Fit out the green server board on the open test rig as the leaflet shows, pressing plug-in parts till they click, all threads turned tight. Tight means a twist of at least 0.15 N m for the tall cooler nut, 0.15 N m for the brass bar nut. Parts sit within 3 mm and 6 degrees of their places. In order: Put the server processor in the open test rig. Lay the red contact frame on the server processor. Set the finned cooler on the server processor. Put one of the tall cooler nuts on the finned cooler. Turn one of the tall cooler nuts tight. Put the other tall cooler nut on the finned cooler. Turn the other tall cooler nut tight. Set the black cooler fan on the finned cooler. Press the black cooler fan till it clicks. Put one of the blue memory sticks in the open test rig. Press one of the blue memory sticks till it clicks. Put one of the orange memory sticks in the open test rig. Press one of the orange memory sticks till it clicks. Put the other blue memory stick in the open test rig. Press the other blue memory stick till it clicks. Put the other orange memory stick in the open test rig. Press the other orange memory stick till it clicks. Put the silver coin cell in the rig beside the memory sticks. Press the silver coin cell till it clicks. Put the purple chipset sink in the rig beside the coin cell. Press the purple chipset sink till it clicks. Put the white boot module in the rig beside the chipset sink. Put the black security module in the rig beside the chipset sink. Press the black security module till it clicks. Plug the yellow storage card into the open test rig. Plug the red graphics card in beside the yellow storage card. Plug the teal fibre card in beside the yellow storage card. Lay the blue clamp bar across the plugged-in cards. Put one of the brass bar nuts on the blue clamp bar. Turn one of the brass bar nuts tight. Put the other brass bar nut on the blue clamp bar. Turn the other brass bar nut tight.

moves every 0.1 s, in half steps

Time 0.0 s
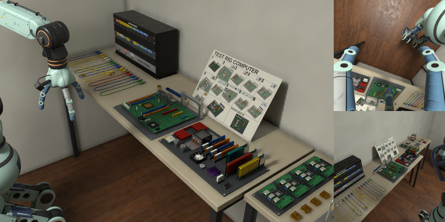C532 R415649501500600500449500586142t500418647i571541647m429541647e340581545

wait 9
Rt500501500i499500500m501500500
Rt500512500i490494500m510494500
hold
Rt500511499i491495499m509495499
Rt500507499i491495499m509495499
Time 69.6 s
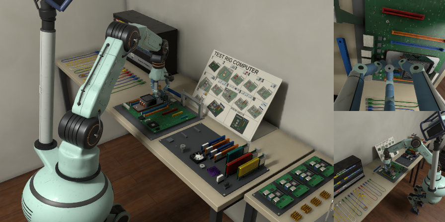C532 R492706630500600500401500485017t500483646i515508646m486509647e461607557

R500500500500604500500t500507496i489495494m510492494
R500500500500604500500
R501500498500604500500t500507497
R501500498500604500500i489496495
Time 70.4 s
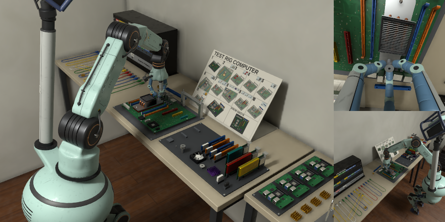C532 R492707630500600500483500599017t500483646i514508646m486508646e461607557

R500500500500606500500
R500498500500606500500
R500498500500604500500
R500500500500604500500
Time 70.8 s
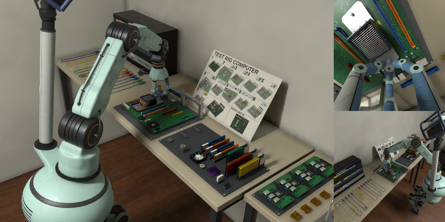C532 R492706630500600500557500582017t500483646i514508646m486508646e461607557

R500500500500606500500
R500498500500606500500
R500498500500606500500
R500500500500604500500
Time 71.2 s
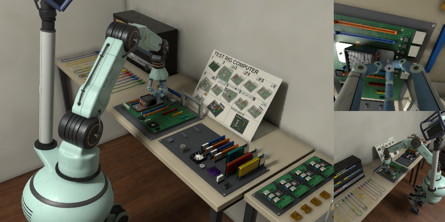C532 R492706630500600500597500526017t500483646i514508646m486508646e461607557

R500500500500604500500
R500498500500604500500
R500498500500606500500
R500500500500604500500
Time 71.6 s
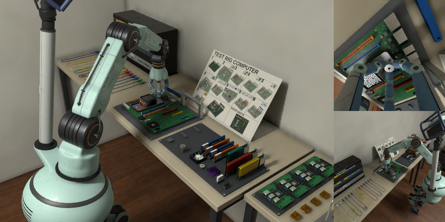C532 R492707629500600500582500443017t500483646i514508646m486508646e461607557

R500500500500606500500
R500498500500606500500
R500498500500604500500
R500500500501604498500
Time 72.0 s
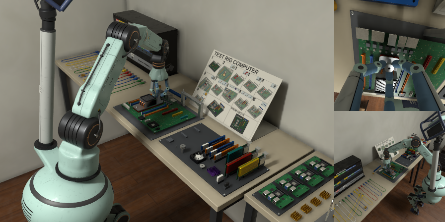C532 R492707629499600500527500404017t500483646i514508646m486508646e461607557

R500498500501598498500
R500498500500562500500
hold
hold
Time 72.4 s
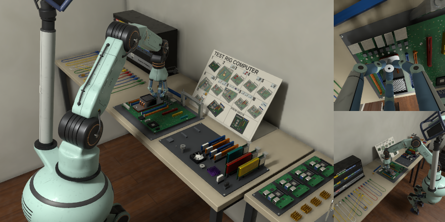C532 R492707629500600500481500402017t500483646i514508646m486508646e461607557

Ri489496495m509492494
R502498501500500500500t500506498i492497497m507494496
Rt500502499i497499499m503498499
Rt500499500i501500500m500501500
Rt500497500i503501500m498501500
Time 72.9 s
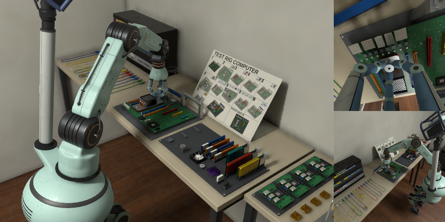C532 R492706630500600500481500402019t500483646i515508647m485509647e461607557

hold
hold
R500500500500492500500
R500500500500456500500
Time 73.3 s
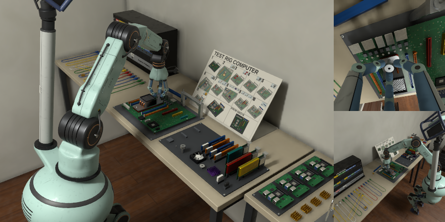C532 R492706630500600500483500401023t500480646i517509646m483509647e461607557

R500500500500418500500t500501500
R500500500500400500500
R500500500500396500500
R500500500500396500500
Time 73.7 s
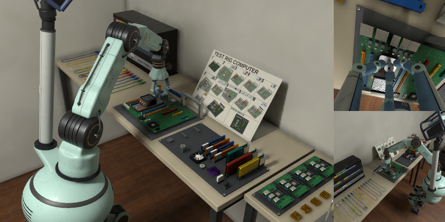C532 R492706630500600500549500413023t500481646i517509646m483509647e461607557

R500500500500396500500
R500500500500396500500
R500500500500394500500
R500500500500394500500
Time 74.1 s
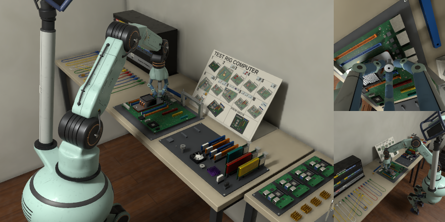C532 R492706630500600500596500472023t500481646i517509646m483509647e461607557

R500500500500394500500
R500500500500396500500
R500500500500396500500
R500500500500396500500
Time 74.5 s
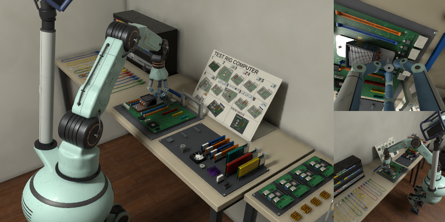C532 R492706630500600500588500548023t500481646i517509646m483509647e461607557

R500500500500394500500
R500500500500396500500
R500500500500394500500
R500500500500394500500
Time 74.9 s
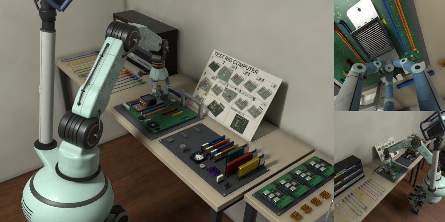C532 R492706630500600501528499596023t500481646i517509646m483509647e461607557

R500500500500394500500t500499500i501501500m499501500
R500500500500396500500
R500500500500396500500
R500500500500396500500t500499500
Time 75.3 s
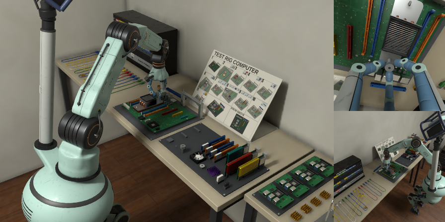C532 R492706630500600501453499588025t500480646i518510647m482510647e461607557

R500500500500394500500
R500500500500396500500
R500500500500396500500
R500500500501396498500
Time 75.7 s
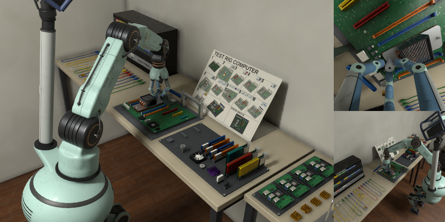C532 R492706630499600500404499530025t500479646i518510647m482510647e461607557

R500500500501394498500
R500500500500394500500
R500500500500394500500
R500500500500396500500
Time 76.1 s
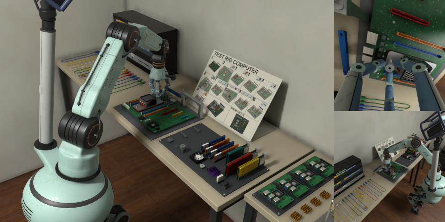C532 R492706630500600500412500453025t500479646i518510647m482510647e461607557

R500500500500402500500
R500500500500440500500
R500500500500478500500
hold
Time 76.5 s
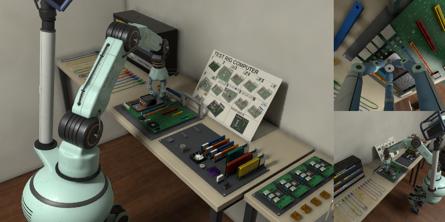C532 R492706630500600500443500418025t500479646i518510647m482510647e461607557

hold
R498502499t500504500i496498500m505497500
hold
Rt500504501i496498500m505497500
R500500500500508500500t500499500m501500499
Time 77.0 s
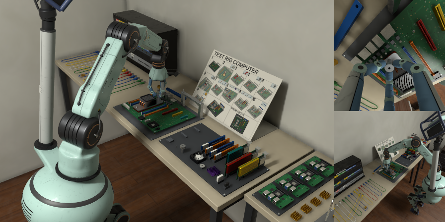C532 R492706630500600500443500418020t500482647i516509647m485509647e461607557

R500500500500544500500t500503499i495498498m505497497
R500502500500582500500t500506497i491495496m510495495
R500500500500600500500t500509496i489494494m512492494
R500500500500606500500
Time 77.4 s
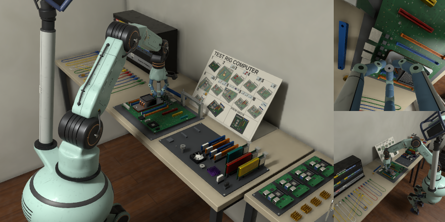C532 R492707630500600500415500448017t500483646i515508647m487509647e461607557

R500500500500606500500m510492494
R500500500500604500500
R500500500500604500500i490496495
R500500500500606500500
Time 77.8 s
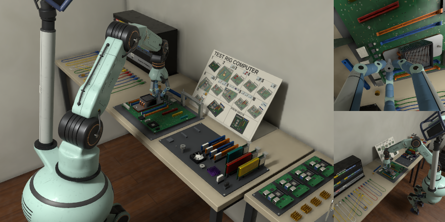C532 R492707630500600501405500532017t500483646i514507646m487508646e461607557

R500500500500606500500
R500498500500604500500
R500498500499604502500
R500500500499604502500
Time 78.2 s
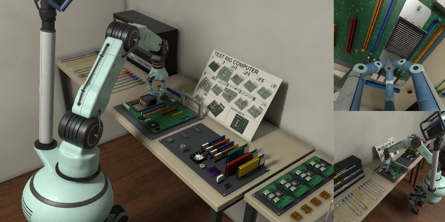C532 R492707630500600501456499590017t500483646i514507646m487508646e461607557

R501500498500604500500m509492494
R499498497500606500500
R498498499500606500500
R500500500500604500500
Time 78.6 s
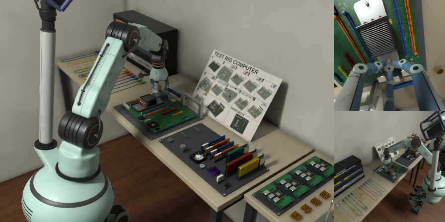C532 R492707630500600500532500595017t500483646i514508646m486508646e461607557

R500500500500604500500
R500498500500604500500
R498498499500606500500
R498498499500604500500
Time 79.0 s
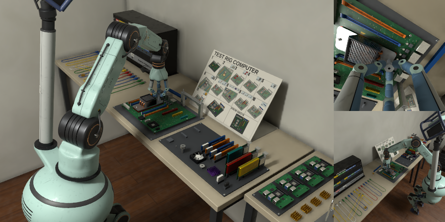C532 R492707630500600500589500545017t500483646i514508646m486508646e461607557

R498498499500606500500
R500498500500604500500
R500498500500604500500
R498498499502606501500
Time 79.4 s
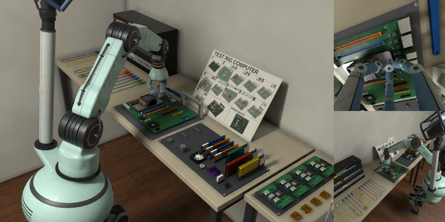C532 R492707630500600500595500469017t500483646i514508646m486508646e461608557

R498498499502606501500
R500498500500604500500
R499498502500604500500m509491495
R499498502500604500500
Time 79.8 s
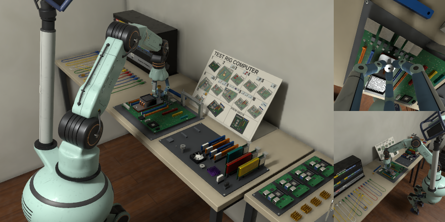C532 R492707629500600500554500416017t500483646i514508646m486508646e461607557

R500498500500606500500
R500498500500598500500
R499498502500562500500
R499498502500522500500
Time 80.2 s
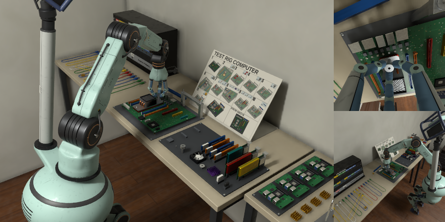C532 R492707629500600500484500401017t500483646i514508646m486508647e461607557

hold
hold
R500498500t500504498i495497497m505496497
R501498498500492500500t500499500i499500500m501500500
R500498500500456500500t500498500i502501500m498501500
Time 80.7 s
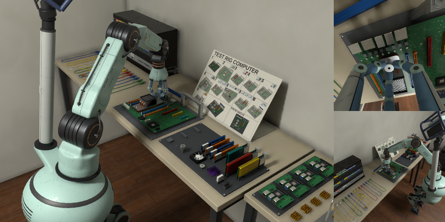C532 R492707629500600500481500402018t500483646i514508646m486508647e461607557

R500498500500418500500t500497500i503502500m497502500
R500500500500398500500
R500500500500394500500t500499500m499501500
R500500500500394500500m499501500
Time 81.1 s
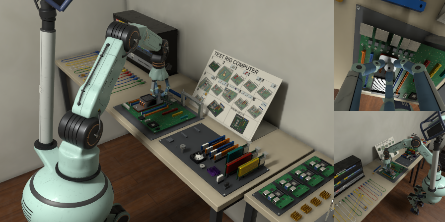C532 R492706629500600500549500413024t500480646i517510646m483510647e461607557

R500500500500396500500i501500500m499501500
R501500498500396500500t500499500
R501500498500396500500
R500500500500396500500
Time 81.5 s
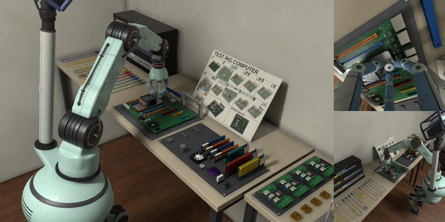C532 R492706629500600500593500463025t500479646i518510646m482510647e461607557

R500500500500396500500
R500500500500396500500
R500500500500394500500
R500500500500394500500
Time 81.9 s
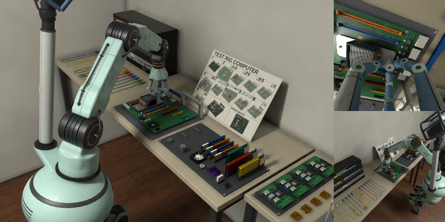C532 R492706629500600500588500548026t500479646i518510646m482510647e461607557

R500500500500394500500
R500500500500396500500
R500500500500396500500
R500500500500398500500
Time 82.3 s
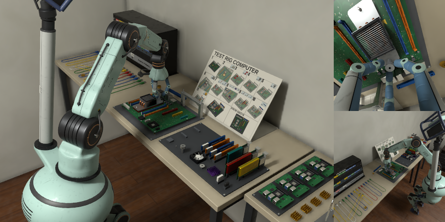C532 R492706629500600501528500596026t500479646i518510646m482510647e461607557

R500500500500396500500
R500500500500396500500
R499500502500394500500
R499500502500394500500
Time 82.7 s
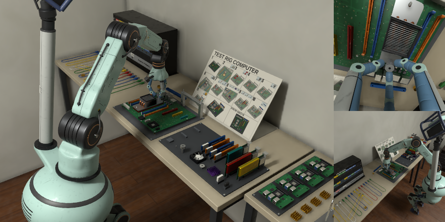C532 R492706629500600501452499588026t500479646i518510646m482510647e461607557

R500500500500396500500
R500500500500396500500
R500500500500394500500
R500500500500396500500
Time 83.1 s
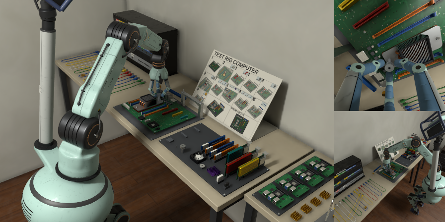C532 R492706629499600500404499529026t500479646i518510646m482510647e461607557

R500500500501394498500
R500500500501396498500
R500500500500396500500
R500500500500396500500
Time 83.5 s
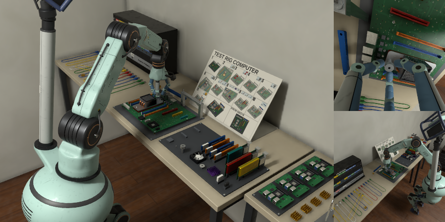C532 R492706629500600500412500452026t500479646i518510646m482510647e461607557

R500500500500404500500
R500500500500438500500
R500500500500476500500
hold
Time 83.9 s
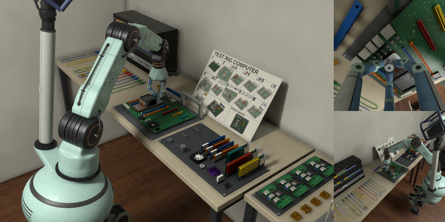C532 R492706630500600500443500418026t500479646i518510646m482510647e461607557

hold
R500502500t500504500i496498500m505497499
hold
R500502500t500504500i496498500m505497500
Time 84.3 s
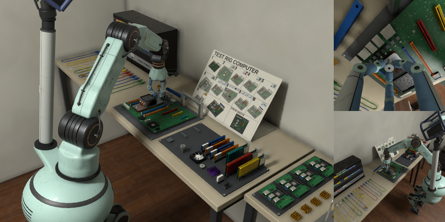C532 R492706629500600500443500418021t500482646i516509647m484509646e461607557

R500500500500508500500t500504500i496497500m499500500
R500500500500546500500t500502499i497498498m504498498
R500500500500584500500t500505498i493496496m508495496
R500502500500602500500t500506497i492496495m509495495
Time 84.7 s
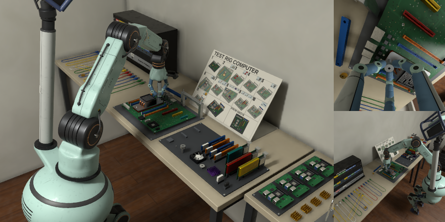C532 R492707629500600500414500448018t500483646i515507646m486509646e461607557

R500500500500606500500t500506497i491497495m509494495
R500500500500606500500t500507496i490497495m509494495
R500500500500606500500i489497495m510493495
R500498500500606500500
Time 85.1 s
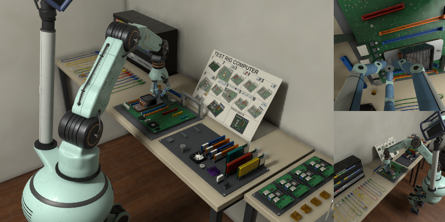C532 R492707629500600501403500525017t500484646i514508646m486509646e461607557

R500498500500608500500
R500500500500606500500
R500500500500608500500
R500498500500608500500
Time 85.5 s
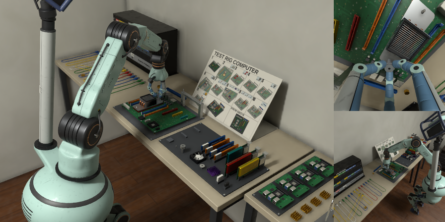C532 R492707629500600501449500586017t500484645i514508646m486509646e461607557

R500498500499608502500
R500498500499606502500
R501500498500604500500
R501500498500608500500t500504498i493499497m506494496
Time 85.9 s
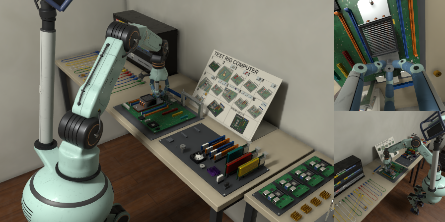C532 R492707630500600500517500599017t500484645i514508646m486509646e461607557

R500498500500600500500i491498497m507493496
R500498500500562500500t500505498i490497496m508492495
R500498500500522500500t500505498i491498496m507494496
Rt500504499i492499497m506495497
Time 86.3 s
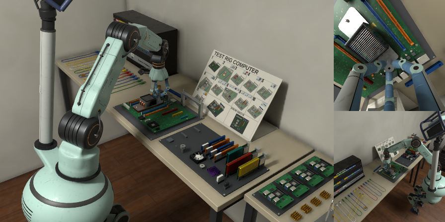C532 R492707630500600500560500580017t500483646i514508646m486508646e461607557

Rt500505498m507494496
Rt500506498i490498496m508493496
Rt500507497i489497495m509493495
Rt500513493i481493489m517488489
Rt500521487i472487480m527483479
Rt500523486i469485477m529481476
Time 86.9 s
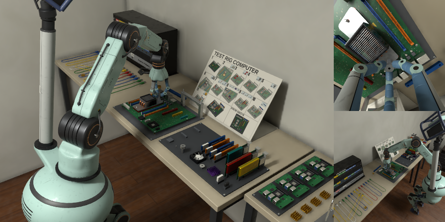C532 R492707630500600500560500580016t500484645i514508646m486508646e461607557

hold
R501498498500506500500
R501498498500516500500
R501496498500522500500t500520489i472487481m526483480
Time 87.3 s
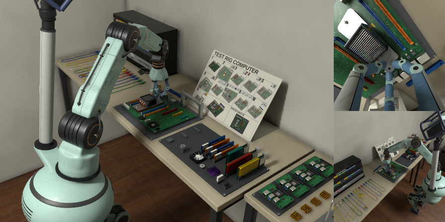C532 R492707630500600500564500577015t500485645i513508645m487508645e461607557

R501496498500522500500t500521488i471486480m528483479
R501498498500522500500t500522487i470486478m529482477
R501498498500524500500
R500498500500524500500
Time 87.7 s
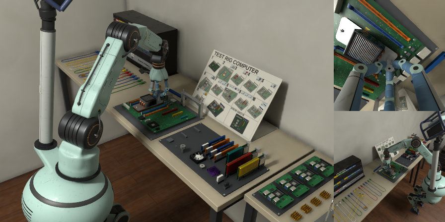C532 R492707630500600500575500567015t500485645i513508646m487508645e461607557

R500498500500524500500
R501496498500524500500
R501498498500522500500
R500498500500522500500
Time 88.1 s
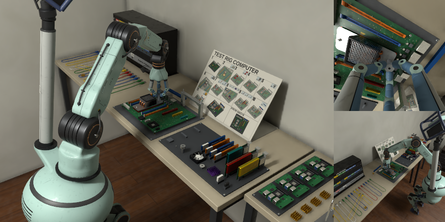C532 R492707630500600500586500551015t500485645i513508645m487508645e461607557

R500496500500524500500
R501498498500524500500
R501498498500524500500
R500496500500522500500
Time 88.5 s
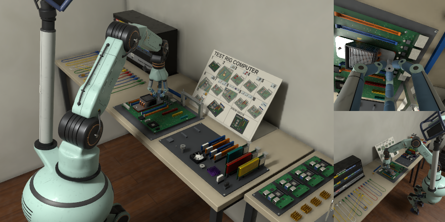C532 R492707629500600500594500535015t500485645i514507646m487508645e461607557

R500498500500522500500
R500498500500524500500
R501496498500524500500
R501498498500524500500
